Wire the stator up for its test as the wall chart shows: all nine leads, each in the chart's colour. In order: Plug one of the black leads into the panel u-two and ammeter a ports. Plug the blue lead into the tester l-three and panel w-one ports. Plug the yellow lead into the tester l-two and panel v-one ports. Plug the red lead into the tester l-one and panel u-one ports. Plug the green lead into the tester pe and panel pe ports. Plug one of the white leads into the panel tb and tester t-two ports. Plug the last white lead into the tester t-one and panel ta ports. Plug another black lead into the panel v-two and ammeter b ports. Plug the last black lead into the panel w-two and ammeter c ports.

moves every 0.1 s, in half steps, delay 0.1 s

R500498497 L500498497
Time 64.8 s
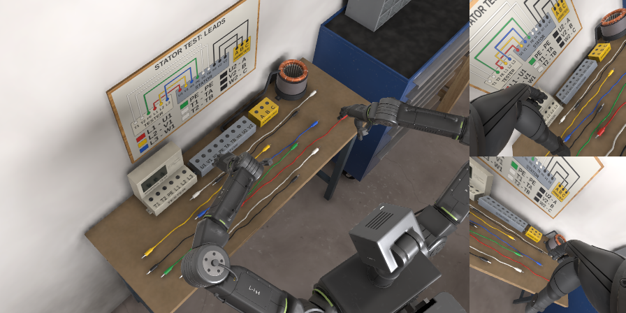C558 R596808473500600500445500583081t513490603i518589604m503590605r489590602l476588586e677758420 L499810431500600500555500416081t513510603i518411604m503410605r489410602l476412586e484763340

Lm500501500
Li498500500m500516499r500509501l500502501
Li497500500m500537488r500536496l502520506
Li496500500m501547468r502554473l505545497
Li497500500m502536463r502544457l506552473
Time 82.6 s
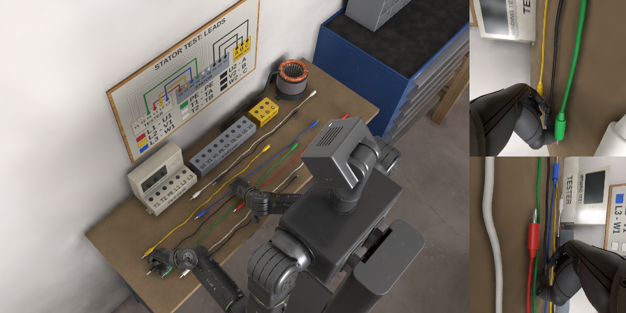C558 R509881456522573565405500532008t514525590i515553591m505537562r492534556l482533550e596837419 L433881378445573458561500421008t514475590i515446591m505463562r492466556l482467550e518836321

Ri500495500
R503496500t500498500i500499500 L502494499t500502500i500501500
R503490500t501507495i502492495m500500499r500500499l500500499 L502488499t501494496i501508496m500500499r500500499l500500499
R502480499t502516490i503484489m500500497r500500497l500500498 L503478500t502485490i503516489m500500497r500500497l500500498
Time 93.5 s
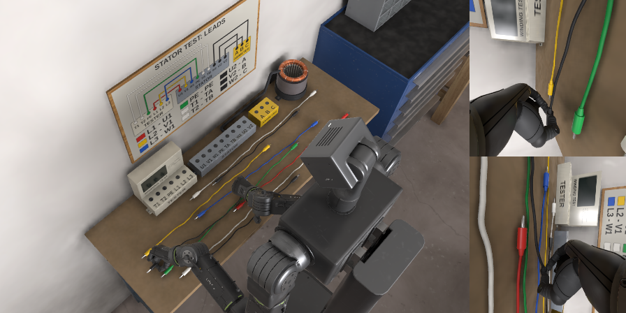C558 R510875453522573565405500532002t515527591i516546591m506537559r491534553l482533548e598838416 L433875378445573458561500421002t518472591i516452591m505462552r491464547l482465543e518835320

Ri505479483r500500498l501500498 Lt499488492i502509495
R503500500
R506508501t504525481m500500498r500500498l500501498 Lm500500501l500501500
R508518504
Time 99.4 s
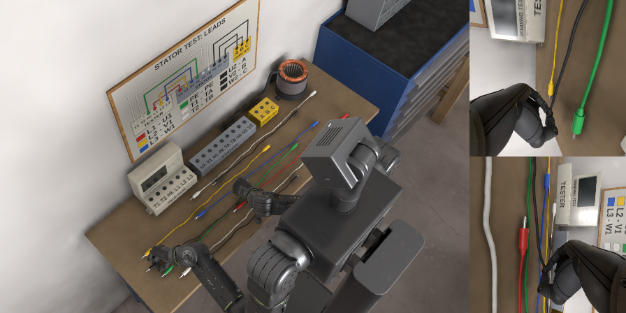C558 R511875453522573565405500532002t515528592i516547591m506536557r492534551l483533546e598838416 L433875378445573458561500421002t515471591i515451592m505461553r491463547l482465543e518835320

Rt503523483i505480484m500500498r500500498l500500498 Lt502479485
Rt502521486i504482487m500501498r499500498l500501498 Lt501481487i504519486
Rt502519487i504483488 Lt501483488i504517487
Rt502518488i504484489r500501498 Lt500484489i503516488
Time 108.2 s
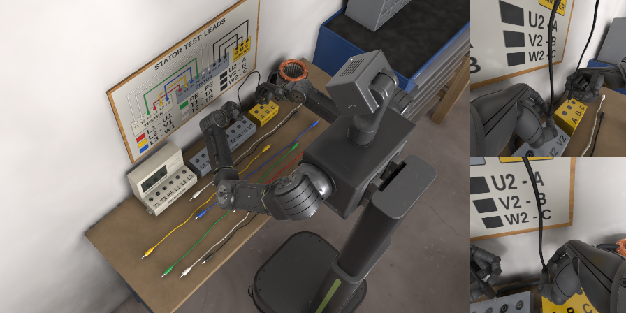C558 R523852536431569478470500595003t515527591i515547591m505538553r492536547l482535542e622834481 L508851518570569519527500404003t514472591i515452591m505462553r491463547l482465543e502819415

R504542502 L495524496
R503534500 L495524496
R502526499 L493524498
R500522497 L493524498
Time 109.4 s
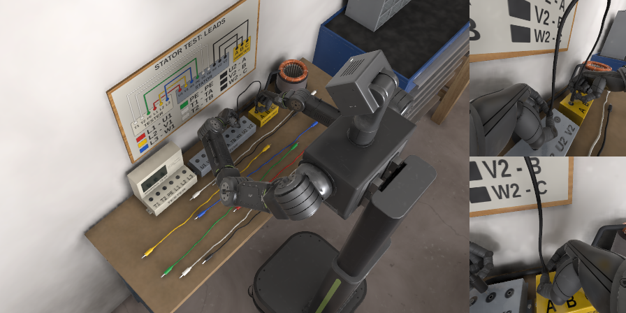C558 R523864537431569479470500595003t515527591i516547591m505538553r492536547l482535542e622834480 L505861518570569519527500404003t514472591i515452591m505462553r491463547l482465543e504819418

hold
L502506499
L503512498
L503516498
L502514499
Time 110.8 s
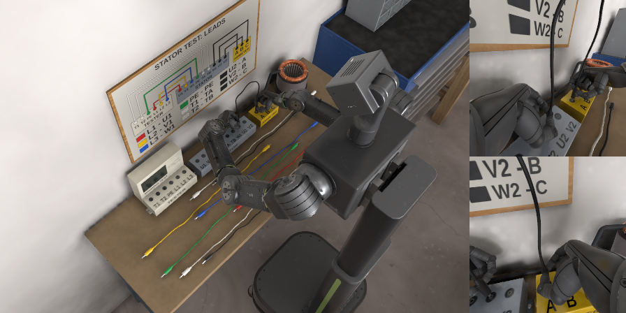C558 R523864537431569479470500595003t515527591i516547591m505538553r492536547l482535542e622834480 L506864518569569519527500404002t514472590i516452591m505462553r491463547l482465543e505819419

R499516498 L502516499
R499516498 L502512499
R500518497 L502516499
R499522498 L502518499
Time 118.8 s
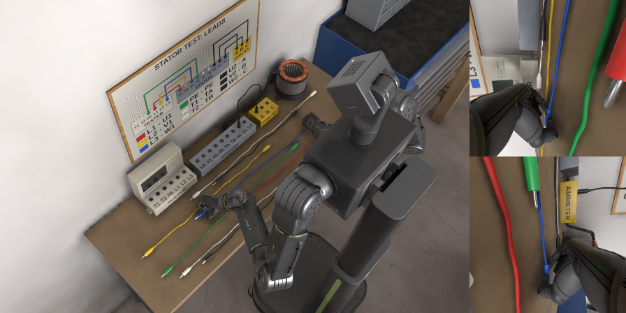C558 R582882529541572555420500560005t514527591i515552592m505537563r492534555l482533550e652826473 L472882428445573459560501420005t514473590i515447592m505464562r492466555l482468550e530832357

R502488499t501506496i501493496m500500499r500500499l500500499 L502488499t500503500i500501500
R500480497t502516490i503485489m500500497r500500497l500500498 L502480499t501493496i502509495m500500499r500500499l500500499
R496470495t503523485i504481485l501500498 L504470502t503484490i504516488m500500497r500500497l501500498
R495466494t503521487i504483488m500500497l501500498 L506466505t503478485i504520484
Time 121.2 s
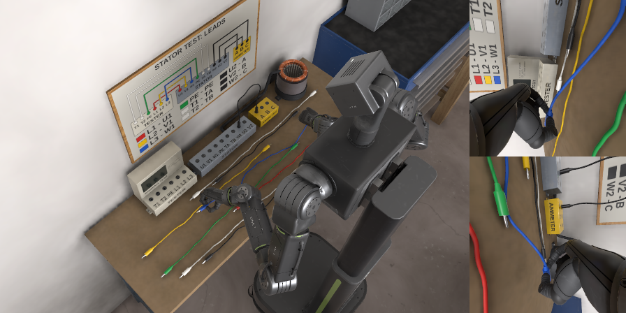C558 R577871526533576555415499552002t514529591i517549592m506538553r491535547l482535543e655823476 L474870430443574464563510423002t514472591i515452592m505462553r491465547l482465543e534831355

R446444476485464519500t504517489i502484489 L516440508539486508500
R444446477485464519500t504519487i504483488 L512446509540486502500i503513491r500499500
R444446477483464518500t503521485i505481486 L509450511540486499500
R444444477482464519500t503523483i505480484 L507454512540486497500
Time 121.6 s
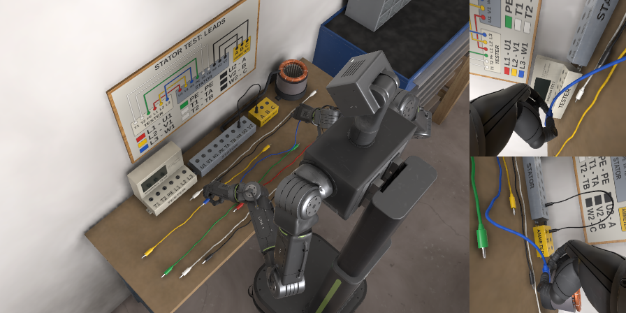C558 R565860521509585552405492530002t516528591i515548591m506538553r491536547l482535543e657819485 L478858432442579479569534436002t514472591i515452592m505462553r491464547l482465543e539831353

R446444476482464519500 L504458512539486495500
R443446476482464519500t502525482i505478484 L503460510538488493500
R439446474482466519500 L503464510538488491500
R428448472476470518500 L501466512540488489500
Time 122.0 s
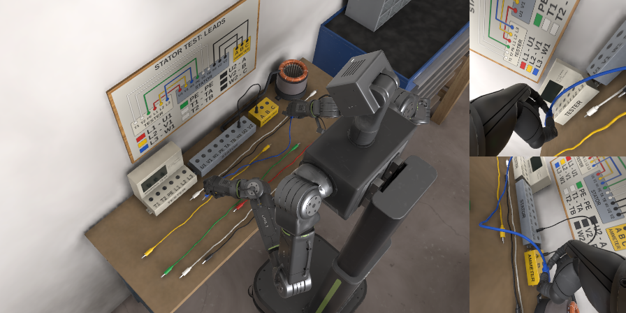C558 R556852517491589544402484512002t517529591i515548591m506538553r491536547l482535543e656814495 L479851435445583493574544449002t514472591i515452592m505462553r491464547l482465543e543831354

R419454467471476515500 L500468513539488488500
R409464464463484511500 L497468515539488488500e508504514
R403474459459492506500 L492470516539488488500e505506516
R400480459456498501500 L489472519537488486500e502508522
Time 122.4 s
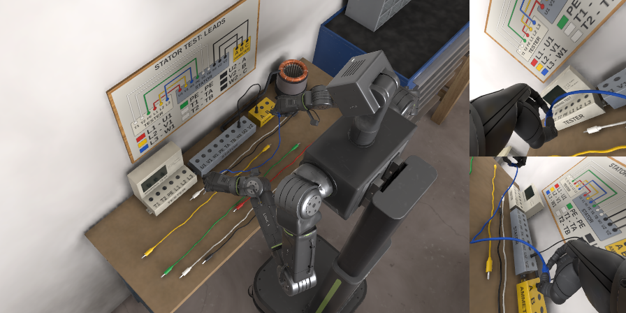C558 R540843511475594524403475499002t516529591i515548592m506538553r491536547l482535543e647814504 L479844438452587512582549469002t514472591i515452592m505462553r491464547l482465543e546832356

R399484457456502499500 L486474521537488486500e489510521
R401486457456504499500 L480476526536488485500e473510524
R401488457458504497500 L473480531536488485500e466510529
R403488459458504497500 L465484537535488480500e451510535
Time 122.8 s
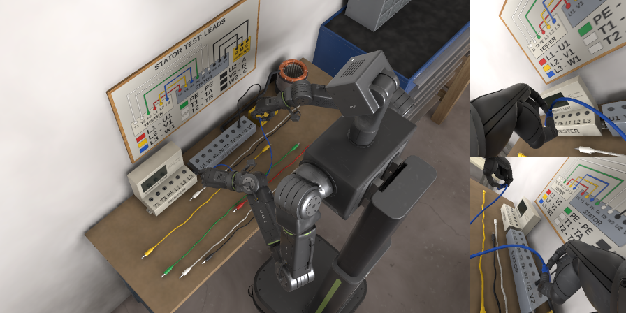C558 R522840503475597498403475506002t515529591i515548592m506538553r491536547l482535543e627821505 L477840443459586529588546487002t514472591i515452592m505462553r491464547l482465543e545834360

R403488456458504497500 L457486543534488479500e449510545
R403490456458504497500 L450488549533486477500e451512558
R404490458458504497500 L446490552533486477500e448508560
R404490458458506497500 L446494552533486477500e443504554
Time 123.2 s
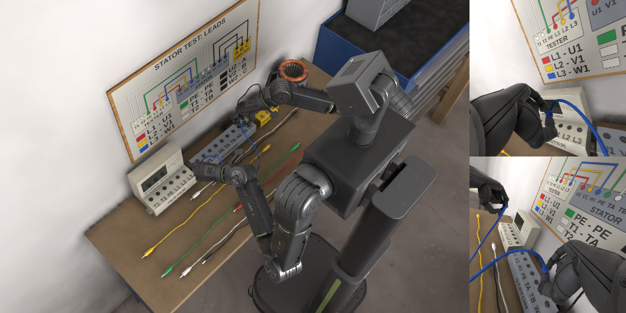C558 R504839495477594473403480514002t515529591i515548592m506538553r491536547l482535543e608824502 L469837451467583544593536503002t514472591i515452592m505462553r491464547l482465543e536836368

R404492458458506497500 L445496550533486477500e448500553
R408494460458506497500e415478488 L450506546532486476500e455498547
R417502468459504496500i505478482e425466505 L456518541530486477500e461494535
R435516487459504493500e439462512 L466540531528486478500e464492513
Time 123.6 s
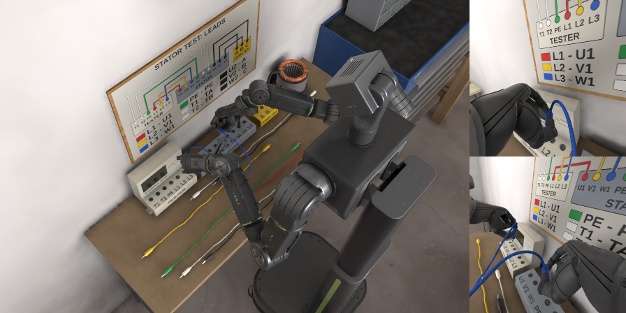C558 R487837487478584450403487521002t515529591i515548593m506538553r491536547l482535543e591823498 L459837461475578558597519517002t514472591i515452592m505462553r491464547l482465543e527836378

R452532504461504489500e447470503 L476558521527486479500e480496503
R473546511471504489500 L486566511521490484500e497500500
R488550507484504492500 L495560504511494491500e508502501
R500538503 L502540499
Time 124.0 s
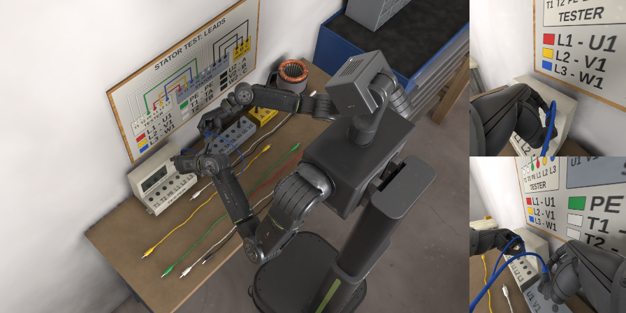C558 R476842486481571432403498524002t515529591i515548593m506538553r491536547l482535543e581817499 L454846467479570568596502527002t514472591i515452592m505462553r491464547l482465543e523835379

hold
R503504500t503523483i505479483 L503504498500500500500
Rt502519487i504483487m500501499r500501499
Rt502514491i503487491l500501499
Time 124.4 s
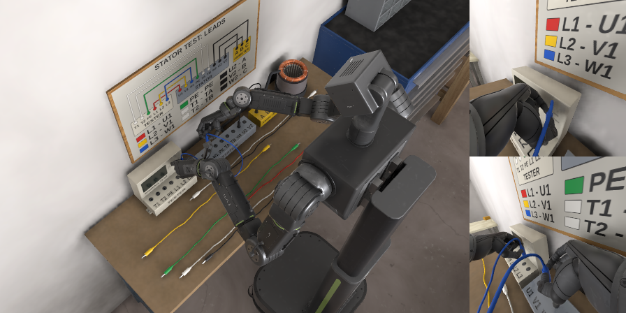C558 R476847486482569430403500526002t515529591i515548593m506538553r491536547l482535543e580817498 L454851467479569569596500528002t514472591i515452592m505462553r491464547l482465543e525836379

Rt501513492i502488493
hold
Rm500499500l500499501 L503496500
R504498499
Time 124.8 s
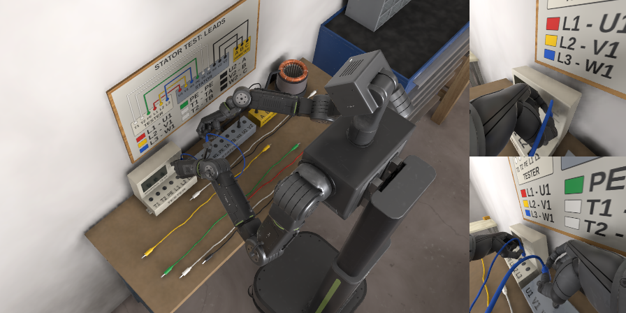C558 R476847486482570431403500526002t514529591i518548593m506539552r492537546l481536542e580817498 L454851467480569569596500528002t514472591i515452592m505462553r491464547l482465543e525836379

L503496500
Rt504511494i498488492m500500501r500499500
hold
hold
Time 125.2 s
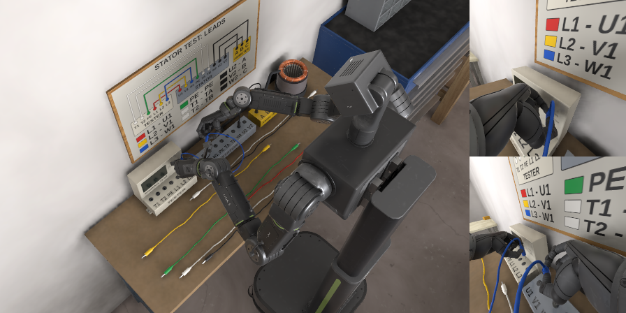C558 R476847486482570431403500526000t513530590i519548593m506538552r491537546l481535543e580818498 L454851467479569569596500528002t514472591i515452592m505462553r491464547l482465543e525836379

hold
hold
hold
hold
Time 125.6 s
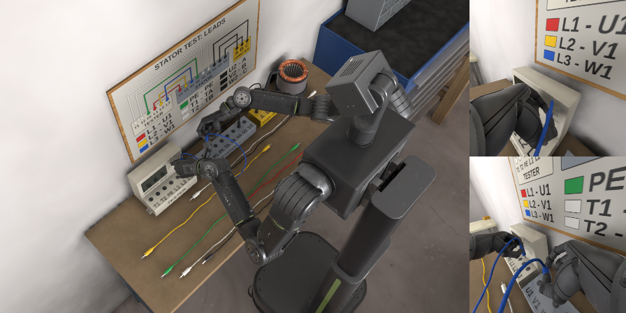C558 R476847486482570431403500526001t513530590i518548593m506538553r492536547l481535543e580818498 L454851467479569569596500528002t514472591i515452592m505462553r491464547l482465543e525836379

Rt505512494
hold
hold
L503514498
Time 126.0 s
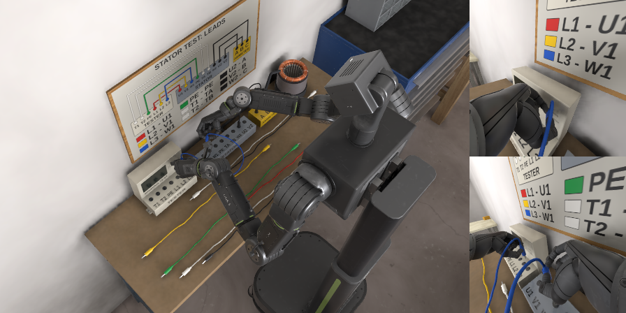C558 R476847486482570431403500526001t513529590i518548593m506538553r492536547l481535543e580818498 L454851467480569569596500528002t514472591i515452592m505462553r491464547l482465543e525836379

L502532493
L502546493
L502546493
Rt505512494i500487491 L502538496e500500497
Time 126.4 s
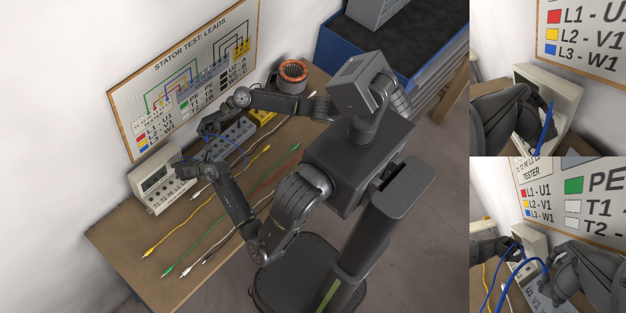C558 R476847486482570431403500526001t514529590i518548593m506538553r492536547l481535543e580818498 L454856466480569569596500528002t514472591i515452592m505462553r491464547l482465543e526836379

L503530498e491498495
L503522500e485496494
Ri502489493 L503518500t501487493e485496494
L503512500e488498497
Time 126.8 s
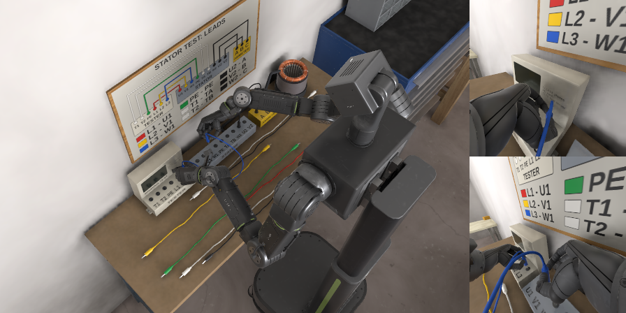C558 R476847486482570431403500526002t518528591i515547591m506538553r492536547l481535543e580818498 L454862466479569569596500528002t514472591i515452592m505462553r491464547l482465543e526836377

hold
L503502498499500498500
L502500499
hold
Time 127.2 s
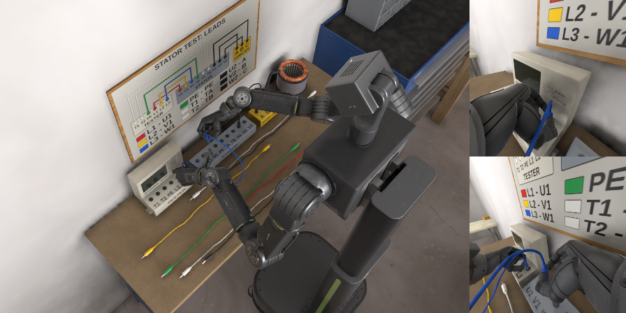C558 R476847486482570431403500526002t518528591i515547591m506538553r492536547l481535543e580818498 L454863466479569569596500528002t514472590i515452592m505462553r491464547l482465543e524835377

hold
Rt499514492i502490494 Lt501486492i503514490
L504502502t503479487i505520485
L505502504t503477484i505521482
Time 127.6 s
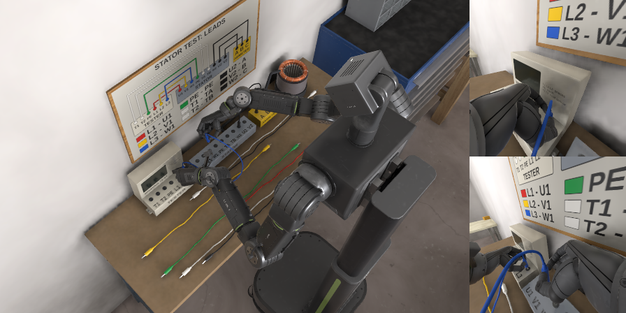C558 R476847486482570431403500526002t518528591i516547591m506538553r492536547l481535543e580818498 L454863466480570569596500528002t514472590i515452592m505462553r491464547l482465543e524835377

L505506504t503476484i505522481
L504510502
L504512502
L503514500
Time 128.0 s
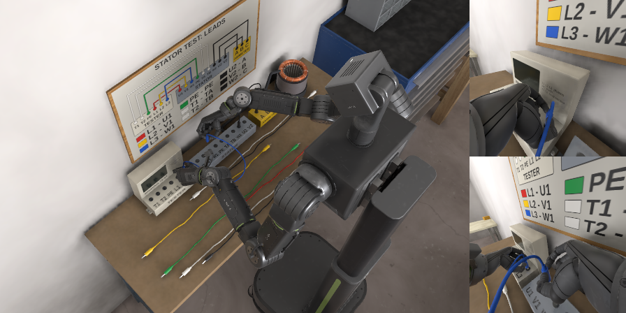C558 R476847486482570431403500526002t516528591i518548592m506538553r492536547l481535543e580818498 L454864466480570569596500528002t514472591i516452592m505462553r491464547l482465543e524836377

L503514500
L503516500
L503518500
L503522500
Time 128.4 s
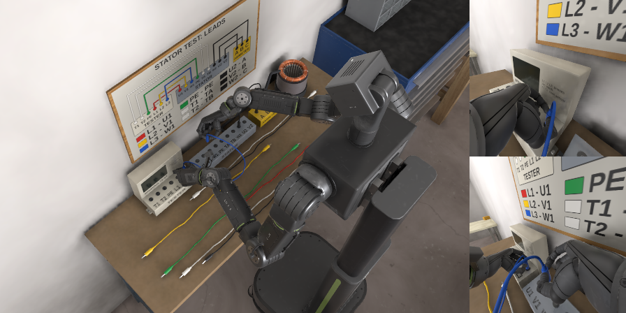C558 R476847486482570431403500526002t516528591i518548592m506538553r492536547l481535543e580818498 L454865467480569569596500528002t514472591i516452591m505462553r491464547l482465543e525836378

L503522500i505522483
L504524502
Lt504476483i505521485
hold
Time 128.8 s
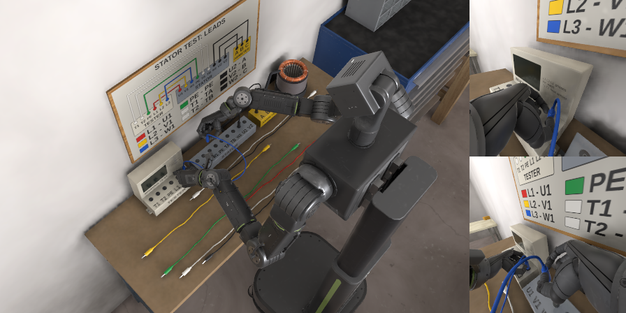C558 R476846486482570431403500526002t516528591i518548592m506538553r492536547l481535543e580817498 L454867466479569569596500528002t515472591i516453590m505462553r491464547l482465543e525836378

hold
hold
hold
hold
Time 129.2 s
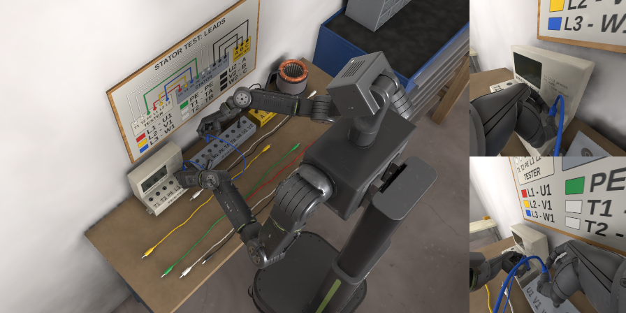C558 R476847486482570431403500526002t516528591i518548592m506538553r492536547l481535543e580817498 L454868466480569569596500528001t517471590i516453590m505462553r491464547l482465543e525836378

hold
hold
L502508506500500500500
hold
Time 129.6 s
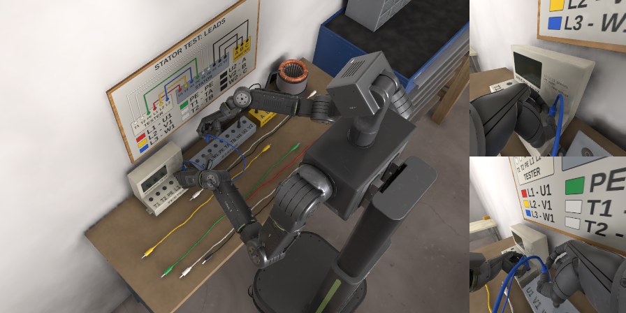C558 R476847486482570431403500526002t516528591i518548592m506538553r492536547l481535543e580817498 L454868466480569569596500528001t517471590i516452591m505462553r491464547l482465543e525836378

hold
hold
L502502503t500484491i503515490
L503496500t500496498i501504498
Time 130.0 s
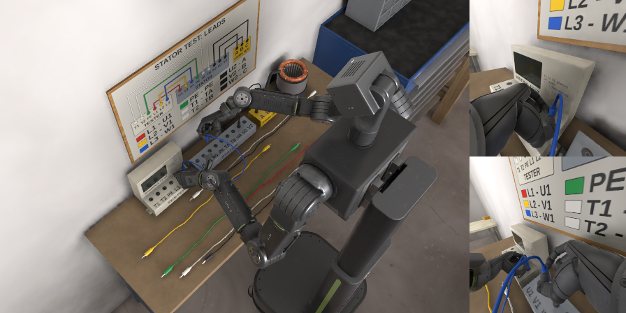C558 R476846486482570431403500526002t516528591i518548592m506538553r492536547l481535543e580817498 L454868466479569569596500528001t517471590i516453591m505462553r491464547l482465543e525836378

L503494500t500501500i500499500
Lt500502500
R504498499498500501500 Lt500503500i499498500
Lt500503500i499497500
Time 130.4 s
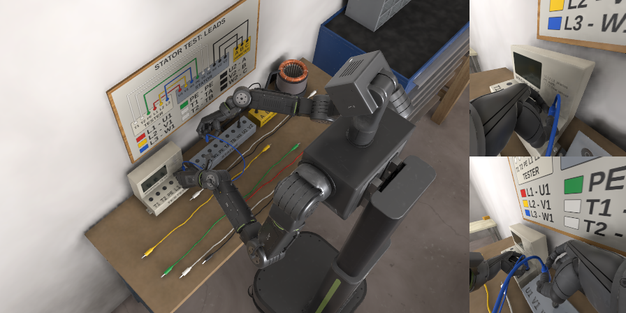C558 R476847486482570431403500526002t516528591i518548592m506538553r492536547l481535543e580818498 L454868466480569569596500528002t516472590i516452591m505462553r491464547l482465543e526836377

Lt500504500i499496500
Lm500500501r500500501l500500501
Lt499501500i499497500m500501505r500502503l500500502
L501492502m500502506r500501503l500501503
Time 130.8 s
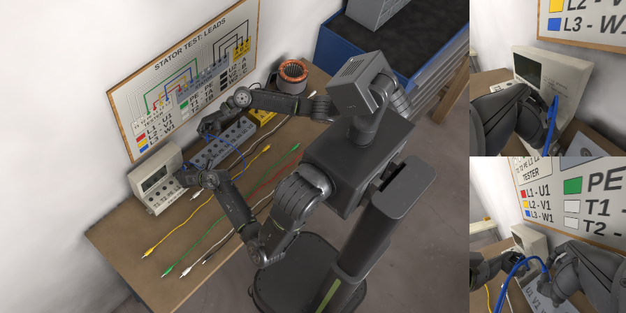C558 R476847486481569430403500526002t516528591i518548592m506538553r492536547l481535543e581818498 L455867466480569569596500528007t516475590i515448591m505462553r491464547l482465543e526836377

R502498499 L501486502i500499501m500501506r500501505l501502505
L501482504t499500501m500500505l500501503
Rt502513493i500488493 L500482503r500500502l500500503
L500488503r500500502l500500501
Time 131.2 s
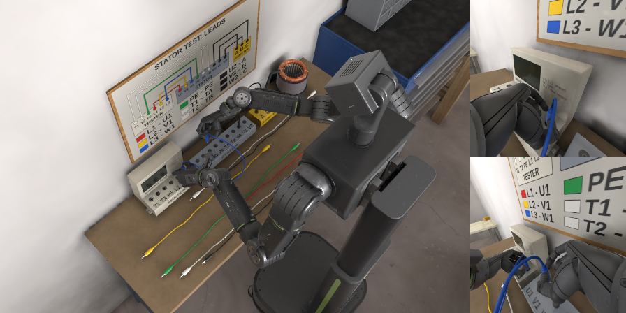C558 R476847486481569430403500526002t516528591i518548592m506538553r492536547l481535543e580818498 L454866466480569569596500528008t515475590i515446592m505464560r491465552l482467548e525836378

Ll501500501
Lm500500501l501500501
Lr500500501
Ll500500501
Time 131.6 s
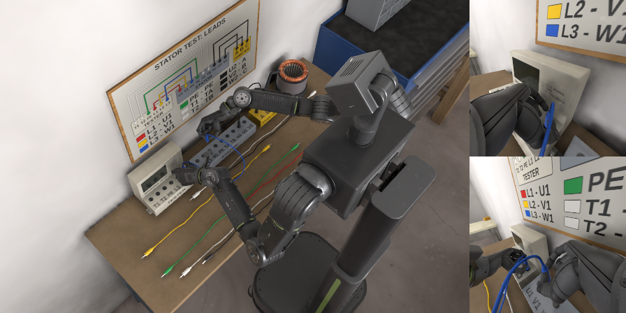C558 R476847486481569430403500526002t516528591i517548592m506538553r492536547l481535543e580818497 L454864467480569569596500528008t515476591i515446592m505464562r491465555l482467549e525836378

Lt500497500i500503500r500501501
Lt500495500i501505500
Li501505500
Li501505500
Lt500503499i500501499
Lt500493495i501509494m500500499r500500499l500500499
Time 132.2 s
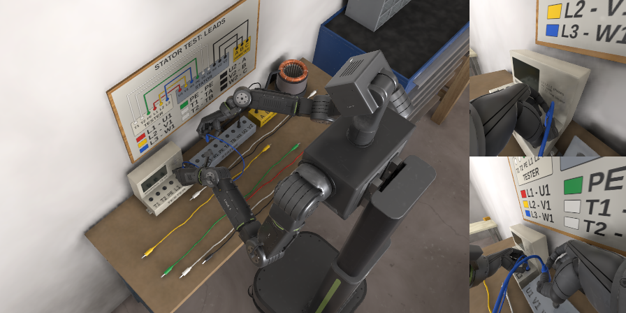C558 R476847486481569430403500526002t516528591i517548592m506538553r492536547l481535543e580818498 L454865467480569569596500528003t515472591i516450592m505464562r491466555l482467550e525836378

Lt502484489i503516488m500500497r500500497l500500498
Lt503478486i505520485l501500498
Lm500500497l501499498
Lt503477485i505521484m500500497r500500498l501499498
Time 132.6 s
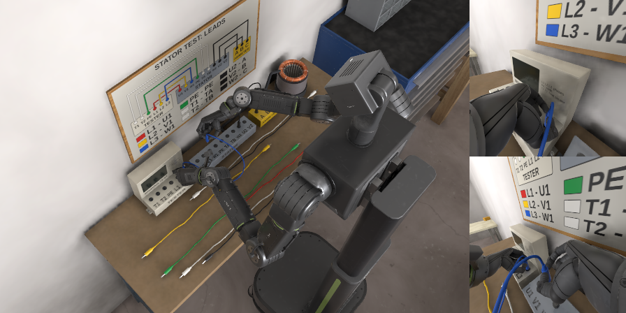C558 R476847486481569430403500526002t516528591i517548592m506538553r492536547l481535543e580818498 L454865467480569569596500528002t515472590i515452591m505464560r491466553l482467548e525836378

Li505522483r500500498
L503498500m500500497r500500498l500500498
hold
Lt503477483m500500497r500500498l500500498
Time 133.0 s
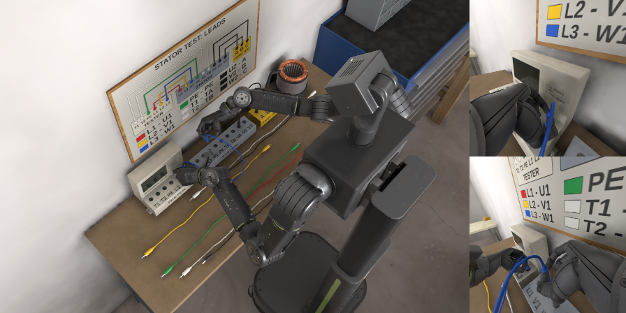C558 R476847486481569430403500526002t516528591i517548592m506538553r492536547l481535543e580818498 L454864467480569569596500528001t515472591i516452592m505464557r492466551l482466546e525836378

hold
hold
L502500499m500499499r500499498l500499498
L502504499
L500508500
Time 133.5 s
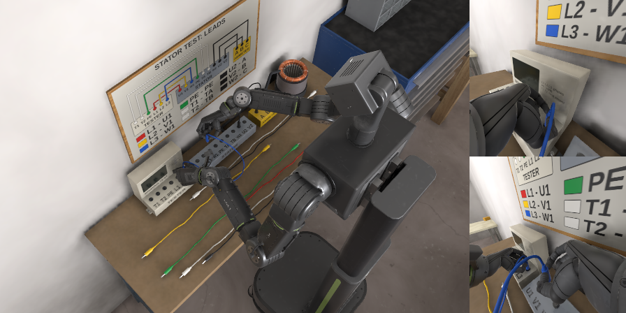C558 R476847486481569430403500526002t516528591i517548592m506538553r492536547l481535543e580818498 L454864467480569569596500528001t515472591i516452592m505463554r492466549l482466544e525836378

L501512502
L501514502
L501516502t503477484i505522482m500499499r500499500
L500520500
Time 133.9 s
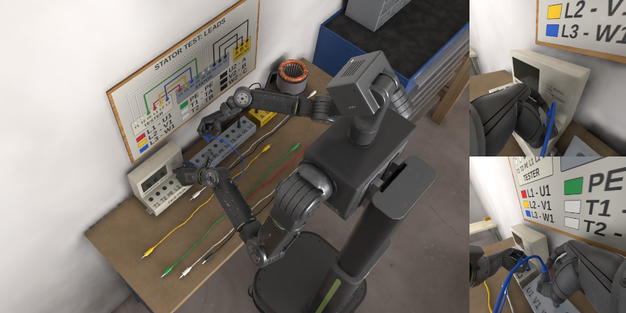C558 R476846486481569430403500526002t516528591i517548592m506538553r492536547l481535543e580818497 L454865467479569569596500528002t515471591i516452592m505463553r492465547l482465543e525836378

L501522502
L501520502
hold
hold
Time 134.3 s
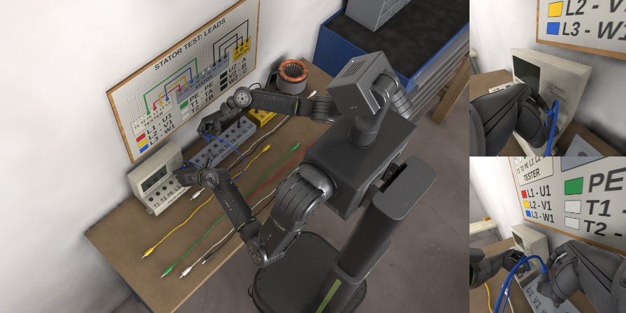C558 R476846486481569430403500526002t516528591i517548592m506538553r492536547l481535543e580818497 L454866466479569569596500528002t517472590i516452592m505462552r492465547l482465543e525836378

hold
hold
R500506500 L501502502t500487493i502512493
R500512500 L502498499t500501500i500501500
R500514500 L502496499i500499500
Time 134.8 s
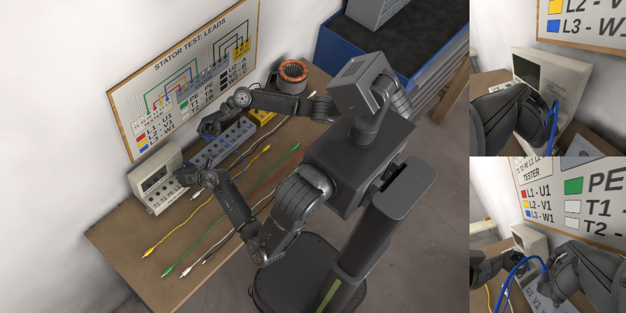C558 R476847486481569430403500526002t516528591i517548592m506538553r492536547l481535543e580818497 L454867466479569569596500528002t517472590i516452592m505462552r492465547l482465543e525836378

R503514500 Lt500502500i499498500
R504512499 L503496500t500502500i499497500
R505514496 L503492498t500503500i499497500e491496495
R503514498 L505476491t500504500i499496500
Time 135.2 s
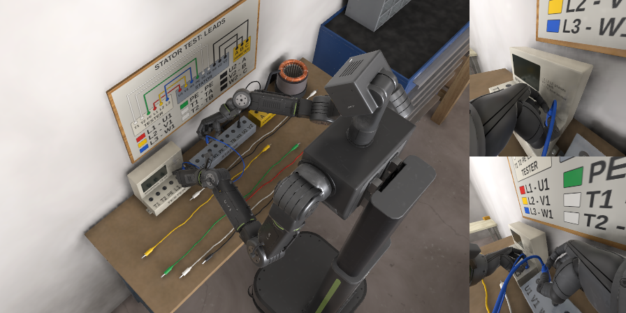C558 R476849486481569430403500526002t516528591i517548592m506538553r492536547l481535543e580818497 L454867466480570569596500528005t517473590i516451592m505462552r492465547l482465543e525836378

R502514499502500499500 L508456481501502502500t499502500m500501504r500501502l500501503
R502512499 L510434474m500500505r500501505
R502514499 L515418471500504500500t498499500i500499500m500500505r500501505l500502505
R503514498 L524406469500512500500m500500505l500500503e478486452
